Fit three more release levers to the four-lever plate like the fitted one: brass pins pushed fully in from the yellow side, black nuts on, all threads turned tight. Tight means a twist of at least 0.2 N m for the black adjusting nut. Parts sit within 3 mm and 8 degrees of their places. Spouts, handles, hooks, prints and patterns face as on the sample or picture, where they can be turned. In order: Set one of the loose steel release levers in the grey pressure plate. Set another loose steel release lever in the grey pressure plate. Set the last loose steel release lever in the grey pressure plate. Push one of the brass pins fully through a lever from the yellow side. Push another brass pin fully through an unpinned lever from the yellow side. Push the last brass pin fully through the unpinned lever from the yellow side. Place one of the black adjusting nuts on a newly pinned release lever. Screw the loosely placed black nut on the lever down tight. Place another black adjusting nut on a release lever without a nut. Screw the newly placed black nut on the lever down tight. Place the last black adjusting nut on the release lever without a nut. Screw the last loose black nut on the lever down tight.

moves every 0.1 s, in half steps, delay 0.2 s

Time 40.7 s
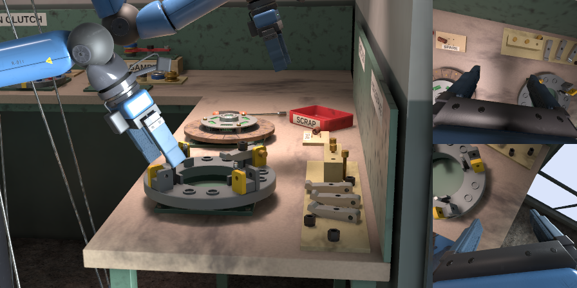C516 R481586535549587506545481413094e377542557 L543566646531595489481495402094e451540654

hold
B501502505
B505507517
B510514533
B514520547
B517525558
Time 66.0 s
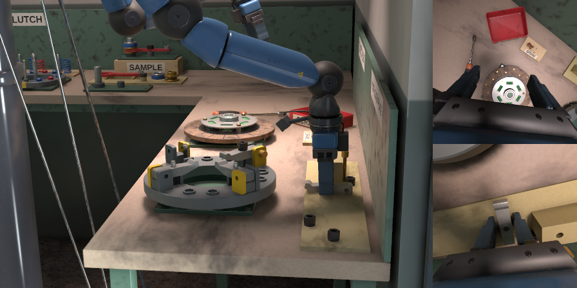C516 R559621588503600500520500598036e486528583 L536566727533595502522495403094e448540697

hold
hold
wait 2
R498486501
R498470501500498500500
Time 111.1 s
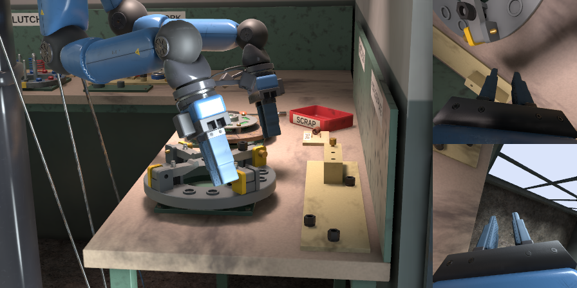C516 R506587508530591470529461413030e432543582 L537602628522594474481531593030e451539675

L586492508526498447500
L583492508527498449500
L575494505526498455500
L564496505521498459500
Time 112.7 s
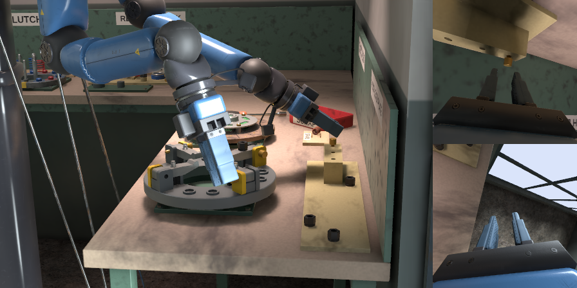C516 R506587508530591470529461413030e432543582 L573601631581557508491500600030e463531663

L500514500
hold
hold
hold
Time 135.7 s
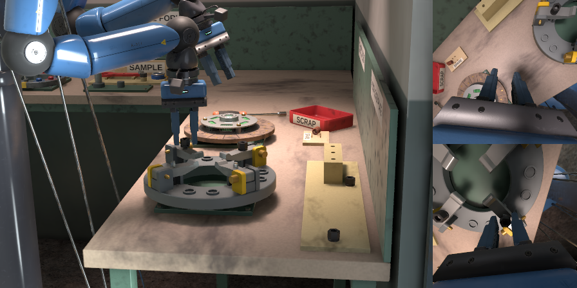C516 R486600609500600500402500481028e417541569 L509575656539591485419527448030e413542691

R500500500500388500500
R500500500500394500472
R500500500500430500500
R500500500500470500500
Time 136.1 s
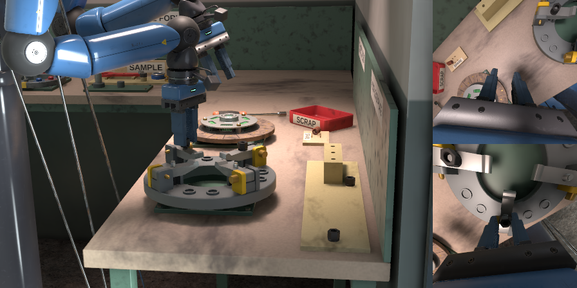C516 R486599609500600500450500413028e417541569 L509575656539591485419527448030e413542691

hold
hold
hold
hold
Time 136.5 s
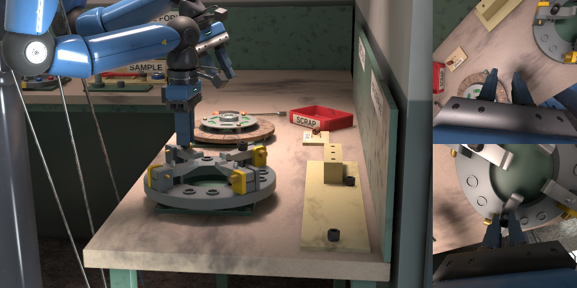C516 R486600609500600500471500404018e417541569 L509575656539591485419527448030e413542691

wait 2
R498498501500548500500
R498500501500596500500
R498500501500612500500
R500500500500614500500
R501500502500612500500
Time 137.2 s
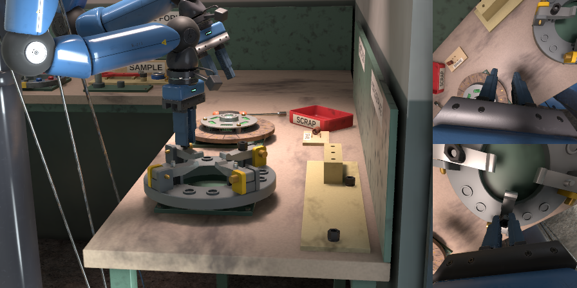C516 R486600609500600500439500421018e417541569 L509575656539591485419527448030e413542691

R501500502500612500500
R501500502500614500500
R501500502500614500500
R501500502500614500500
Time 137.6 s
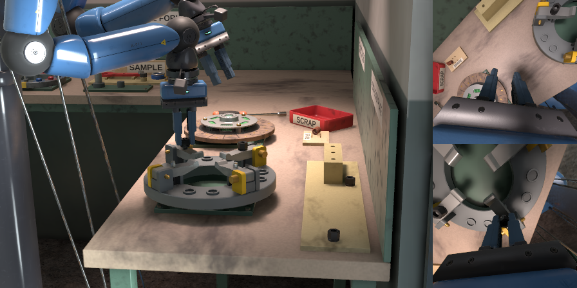C516 R486600609500600500401500484018e417541569 L509575656539591485419527448030e413542691

R501500502500614500500
R503500501500612500500
R503500501500612500500
R503500501500614500500
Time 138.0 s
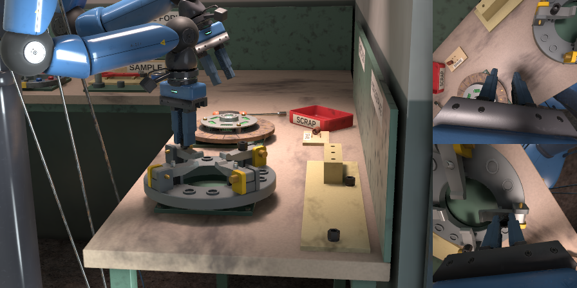C516 R486600609500600500432500573018e417541569 L509575656539591485419527448030e413542691

R503500501500614500500
R503500501500614500500
R503500501500612500500
R502500499500612500500
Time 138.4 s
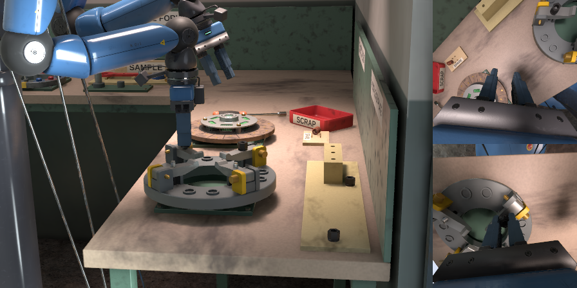C516 R486600609500600500512500599018e417541569 L509575656539591485419527448030e413542691

R502500499500614500500
R502500499500614500500
R502500499500614500500
R502500499500614500500
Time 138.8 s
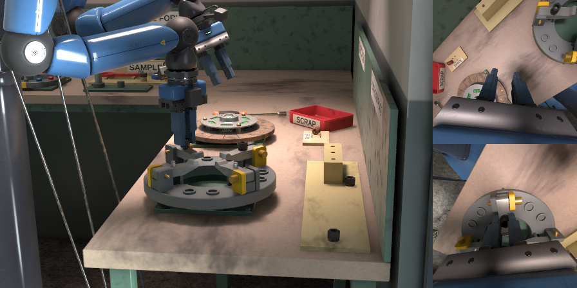C516 R486600609500600500576500565018e417541569 L509575656539591485419527448030e413542691

R502500499500614500500
R501500497500614500500
R501500497500606500510
R499498498500568500500
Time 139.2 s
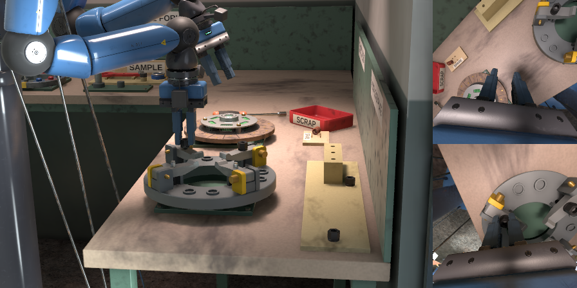C516 R486600609500600500596500472018e417541569 L509575656539591485419527448030e413542691

R499498498500520500500
R499500498500460500500
R500500500500412500500
R500500500500390500500
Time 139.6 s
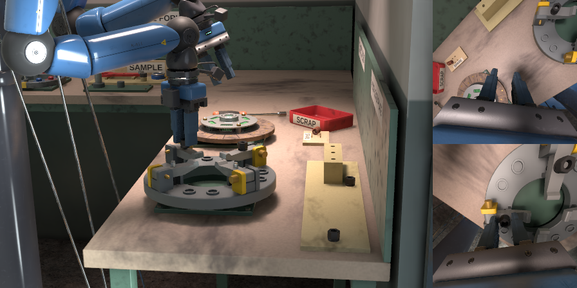C516 R486600609500600500571500429028e417541569 L509575656539591485419526448030e413542691

R501500502500386500500
R500500500500386500500
R500498500500388500500
R500498500500388500500
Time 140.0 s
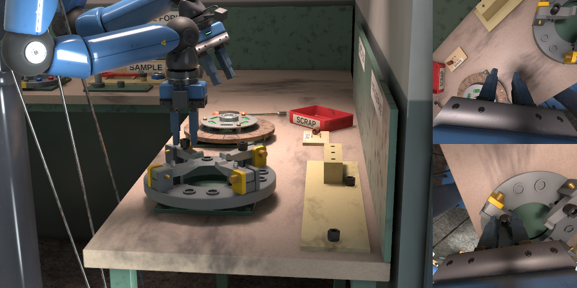C516 R486600609500600500600500497028e417541569 L509575656539591485419527448030e413542691

R500500500500386500500
R500500500500386500500
R500500500500388500500
R500500500500388500500
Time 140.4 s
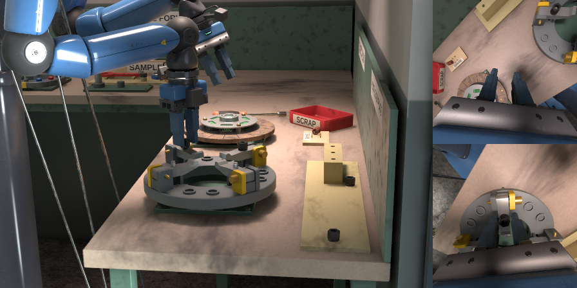C516 R486600609500600500567500575028e417541569 L509575656539591485419527448030e413542691

R500500500500386500500
R498500501500386500500
R500500500500386500500
R500498500500388500500
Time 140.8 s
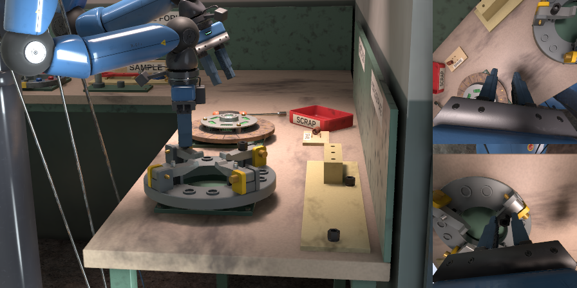C516 R486600609500600500487500599028e417541569 L509575656539591485419527448030e413542691

R500498500500388500500
R500500500500386500500
R500500500500386500500
R500500500499388498500
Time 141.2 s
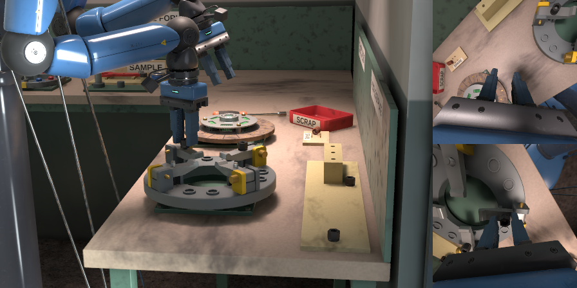C516 R486600609500600501416500554028e417541569 L509575656539591485419527448030e413542691

R500500500499388498500
R500500500500386500500
R500498500500386500500
R500498500500388500500
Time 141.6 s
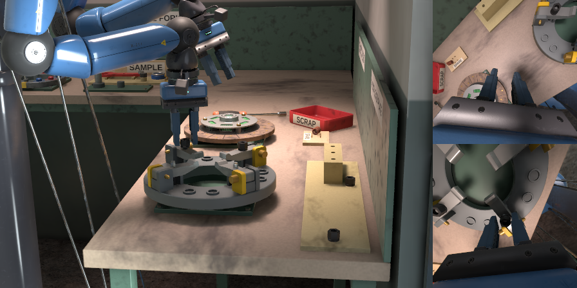C516 R486600609500600500404500471028e417541569 L509575656539591485419527448030e413542691

R500500500500394500472
R500500500500430500500
R500500500500472500500
R500500500500492500500
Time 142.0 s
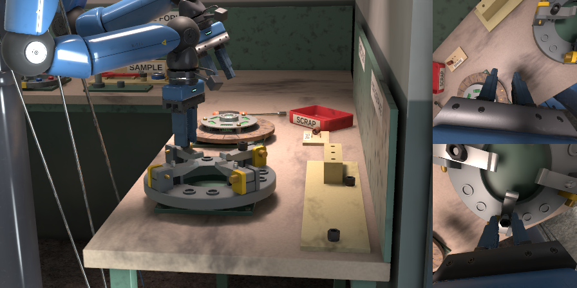C516 R486600609500600500458500409028e417541569 L509575656539591485419527448030e413542691

hold
hold
hold
hold
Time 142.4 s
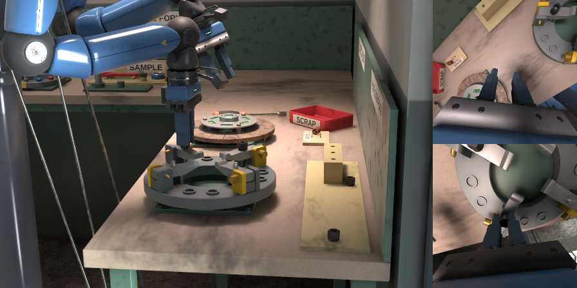C516 R486600609500600500471500404018e417541569 L509575656539591485419527448030e413542691

R500500500500548500500
R500500500500598500500
R500500500500612500500
R500500500500612500500
R501500502500612500500
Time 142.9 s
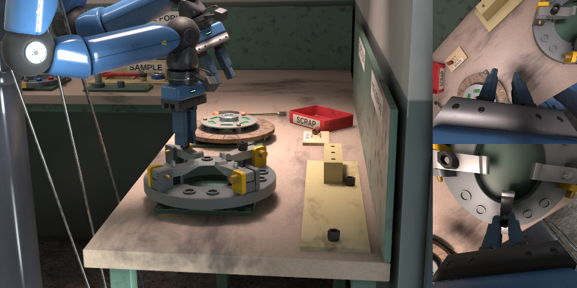C516 R486600609500600500439500421018e417541569 L509575656539591485419527448030e413542691

R501500502500614500500
R501500502500614500500
R501500502500614500500
R501500502500614500500
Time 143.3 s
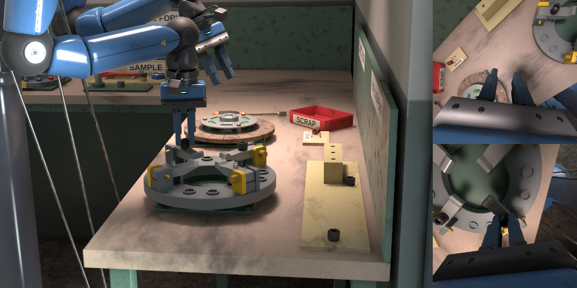C516 R486600609500600500400500506018e417541569 L509575656539591485419527448030e413542691

R501500502500612500500
R503500501500612500500
R503500501500614500500
R503500501500614500500
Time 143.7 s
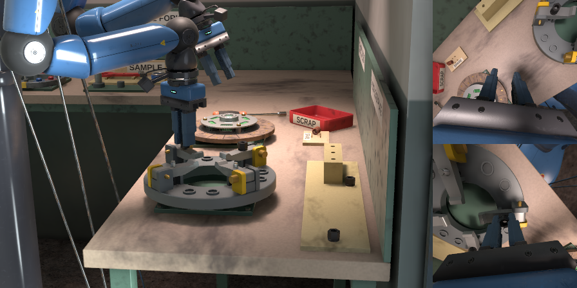C516 R486600609500600500440500580018e417541569 L509575656539591485419527448030e413542691

R503500501500614500500
R503500501500612500500
R503500501500612500500
R502500499500614500500
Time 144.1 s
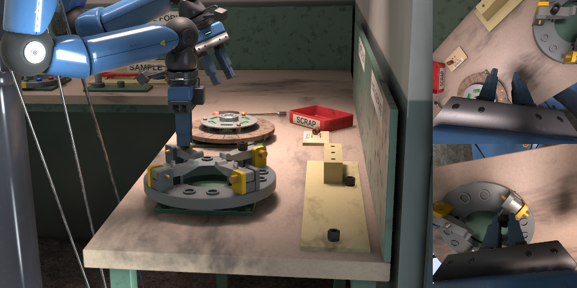C516 R486600609500600500512500599018e417541569 L509575656539591485419527448030e413542691

R502500499500614500500
R502500499500612500500
R502500499500614500500
R502500499500614500500
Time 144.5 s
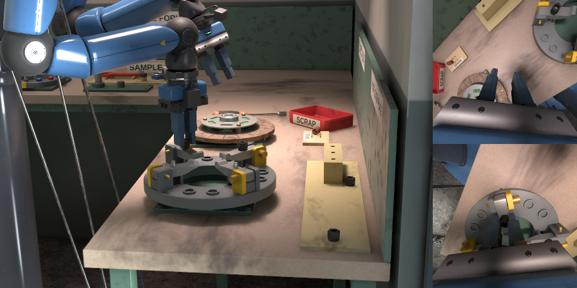C516 R486600609500600500589500546018e417541569 L509575656539591485419527448030e413542691

R502500499500612500500
R502500499500612500500
R501500497500606500510
R499500498500570500500
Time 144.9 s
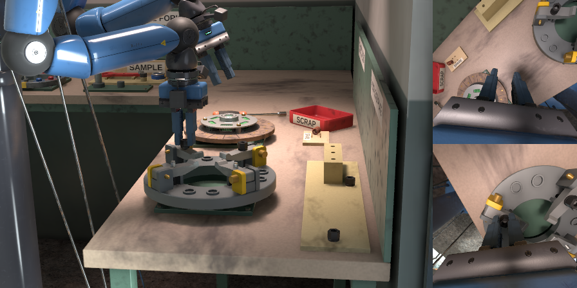C516 R486600609500600500596500473018e417541569 L509575656539591485419527448030e413542691

R499500498500522500500
R500500500501460502500
R500500500500410500500
R500500500500390500500
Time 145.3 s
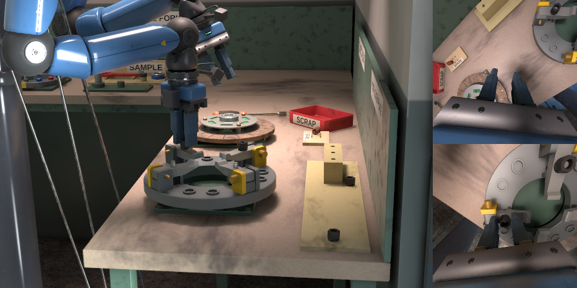C516 R486600609500600500573500432028e417541569 L509575656539591485419526448030e413542691

R500498500500386500500
R500498500500388500500
R500500500500388500500
R500500500500386500500
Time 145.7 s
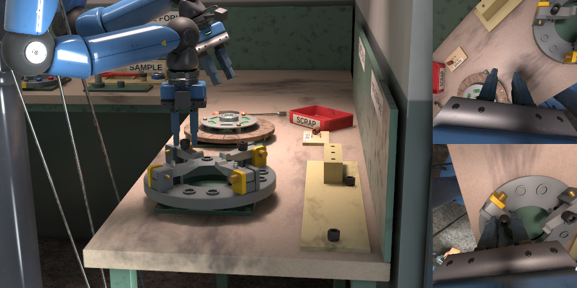C516 R486600609500600500600500497028e417541569 L509575656539591485419527448030e413542691

R500500500500386500500
R500500500500386500500
R498500501500388500500
R498500501500388500500
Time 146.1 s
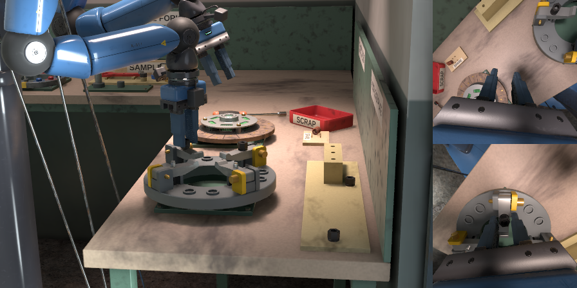C516 R486600609500600500567500574028e417541569 L509575656539591485419527448030e413542691

R500498500500386500500
R502498499500386500500
R500500500500386500500
R500500500500386500500
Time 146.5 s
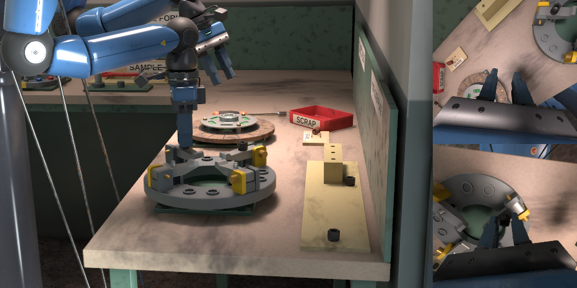C516 R486600609500600500476500597028e417541569 L509575656539591485419527448030e413542691

R500500500500388500500
R500500500500388500500
R500500500500386500500
R500500500500386500500
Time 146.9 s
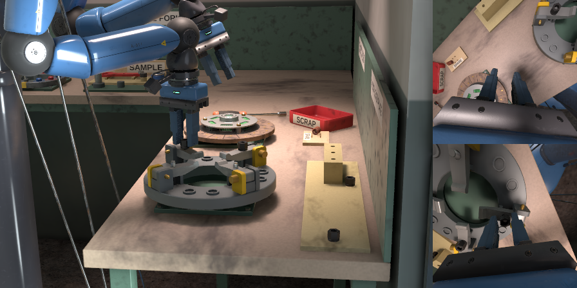C516 R486600609500600500411500545028e417541569 L509575656539591485419527448030e413542691

R500500500500388500500
R500498500499388498500
R500498500499386498500
R497500499500386500500
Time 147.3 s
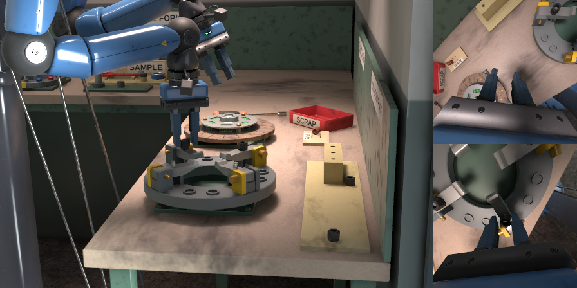C516 R486600609500600500408500461028e417541569 L509575656539591485419527448030e413542691

R500500500500394500472
R500500500500432500500
R500500500500472500500
R500500500500492500500
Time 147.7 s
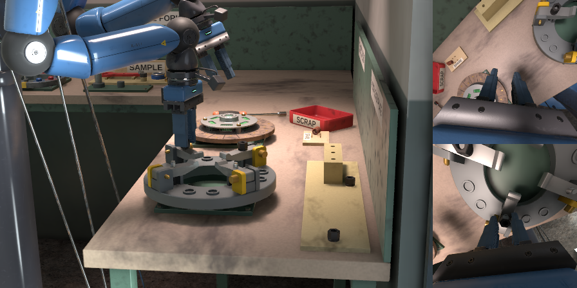C516 R486600609500600500464500407028e417541569 L509575656539591485419527448030e413542691

hold
hold
hold
hold
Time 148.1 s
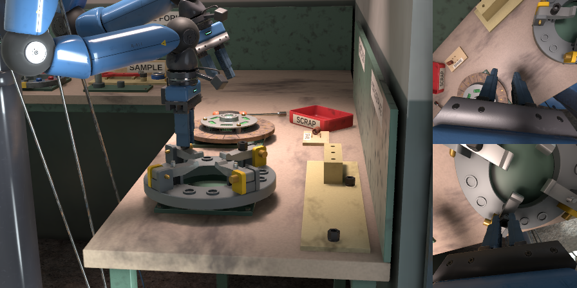C516 R486600609500600500470500404018e417541569 L509575656539591485419527448030e413542691

R500500500500548500500
R500500500500596500500
R500500500500610500500
R500500500500612500500
R501500502500614500500
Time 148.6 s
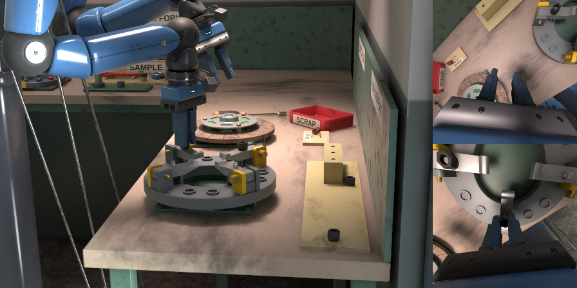C516 R486600609500600500438500421018e417541569 L509575656539591485419527448030e413542691

R501500502500612500500
R501500502500612500500
R501500502500614500500
R501500502500614500500
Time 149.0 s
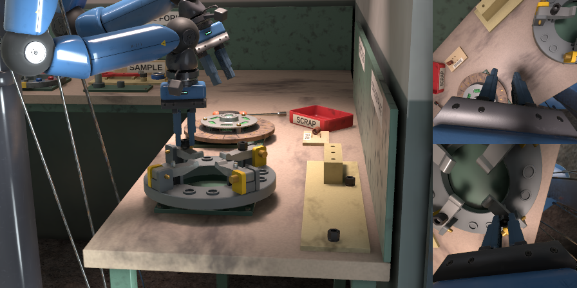C516 R486600609500600500400500495018e417541569 L509575656539591485419527448030e413542691

R501500502500612500500
R503500501500612500500
R503500501500612500500
R503500501500614500500
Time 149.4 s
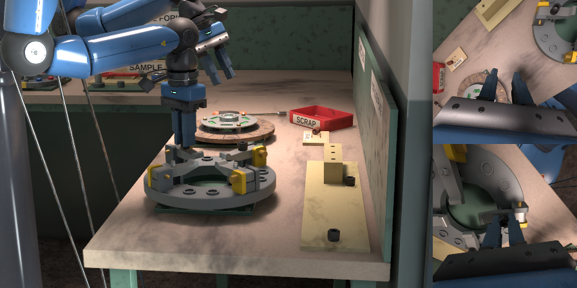C516 R486600609500600500440500580018e417541569 L509575656539591485419527448030e413542691

R503500501500614500500
R503500501500612500500
R503500501500612500500
R502500499500614500500
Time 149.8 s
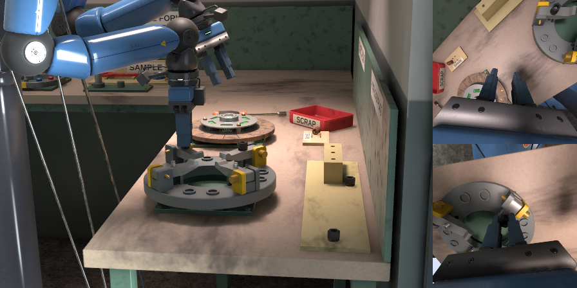C516 R486600609500600500522500598018e417541569 L509575656539591485419527448030e413542691

R502500499500614500500
R502500499500612500500
R502500499500614500500
R502500499500614500500
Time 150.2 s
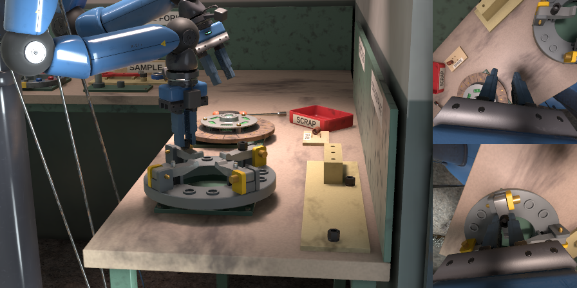C516 R486600609500600500588500547018e417541569 L509575656539591485419527448030e413542691

R502500499500612500500
R502500499500612500500
R502500499500606500510
R500500500500570500500
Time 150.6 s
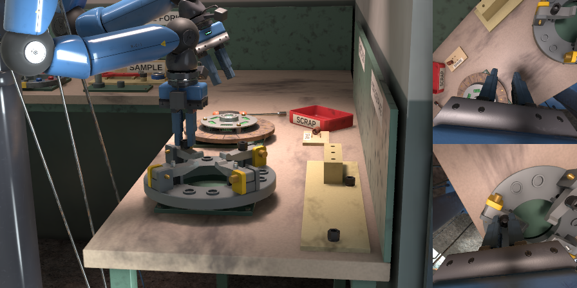C516 R486600609500600500593500463018e417541569 L509575656539591485419527448030e413542691

R500500500500522500500
R500500500500460500500
R500500500500410500500
R500500500500390500500
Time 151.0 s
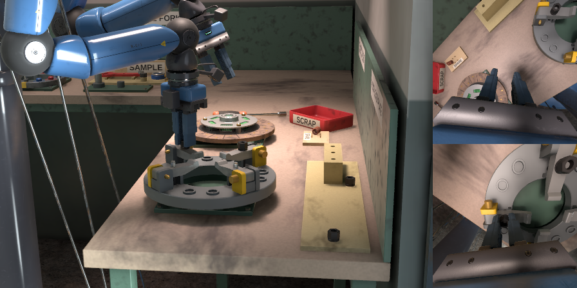C516 R486600609500600500574500432020e417541569 L509575656539591485419527448030e413542691

R500498500500386500500
R500498500500386500500
R500500500500388500500
R499500498500388500500
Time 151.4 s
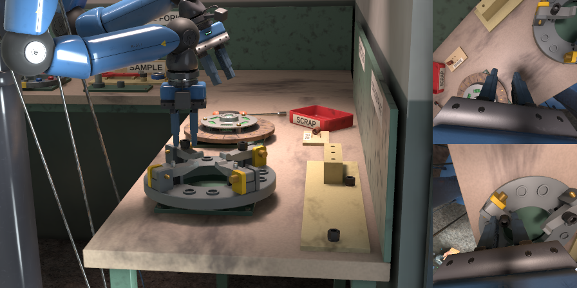C516 R486600609500600500600500509028e417541569 L509575656539591485419527448030e413542691

R500500500500388500500
R500500500500386500500
R500500500500386500500
R500500500500388500500
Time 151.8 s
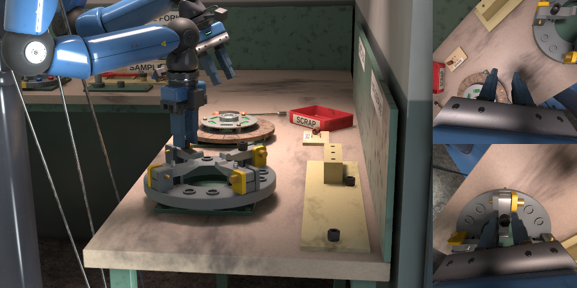C516 R486600609500600500567500574028e417541569 L509575656539591485419527448030e413542691

R500500500500388500500
R500500500500386500500
R500498500500386500500
R500498500500388500500
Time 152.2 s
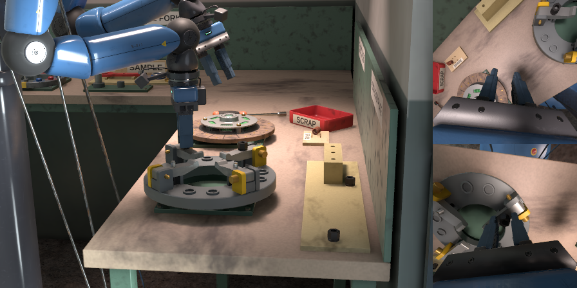C516 R486600609500600500486500599028e417541569 L509575656539591485419527448030e413542691

R500500500500388500500
R497500499500386500500
R500500500500386500500
R500500500500388500500
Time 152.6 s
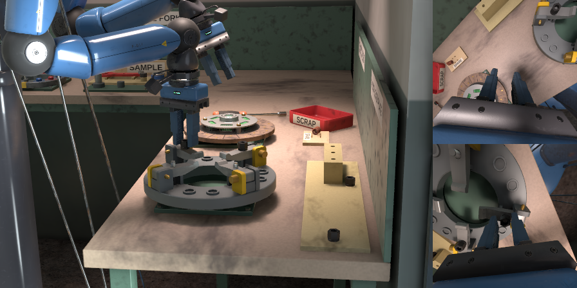C516 R486600609500600500410500544028e417541569 L509575656539591485419527448030e413542691

R500500500500388500500
R500500500500386500500
R500500500502386499500
R500498500502388499500
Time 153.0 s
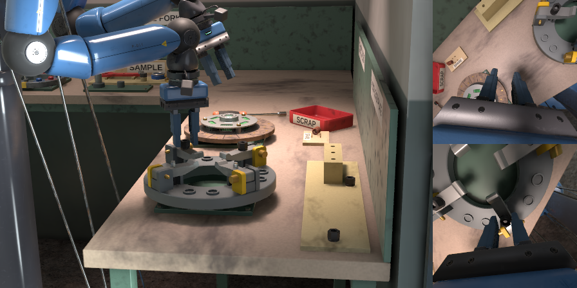C516 R486600609499600500405499470028e417541569 L509575656539591485419527448030e413542691

R499498498500394500472
R500500500500430500500
R500500500500472500500
R500500500500492500500
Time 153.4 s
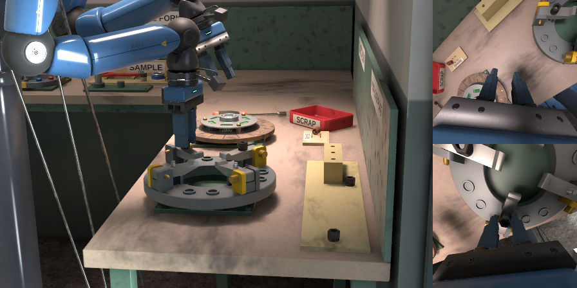C516 R486600609500600500465500406028e417541569 L509575656539591485419527448030e413542691

hold
hold
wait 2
R500500500500548500500
R500500500500598500500
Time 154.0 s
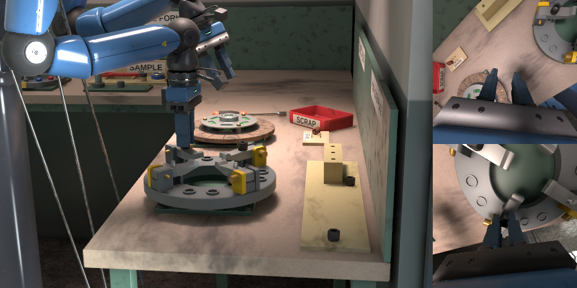C516 R486600609499600500472500404018e417541569 L509575656539591485419527448030e413542691

R500500500500612500500
R500500500500612500500
R501500502500614500500
R501500502500614500500
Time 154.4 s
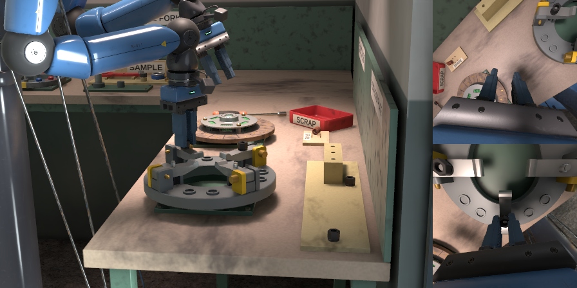C516 R486600609500600500424500435018e417541569 L509575656539591485419527448030e413542691

R501500502500614500500
R501500502500614500500
R501500502498614501500
R501500502498612501500
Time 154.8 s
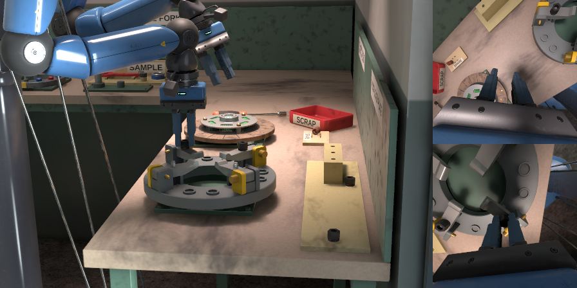C516 R486600609500600500401500517018e417541569 L509575656539591485419527448030e413542691

R503500501500612500500
R503500501500614500500
R503500501500614500500
R503500501500614500500
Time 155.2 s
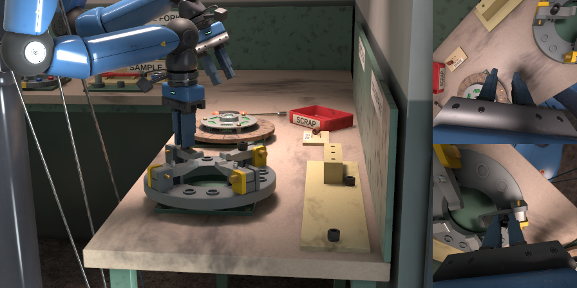C516 R486601609500600500449500586018e417541569 L509575656539591485419527448030e413542691

R503500501500612500500
R503500501500614500500
R502500499500614500500
R502500499500614500500
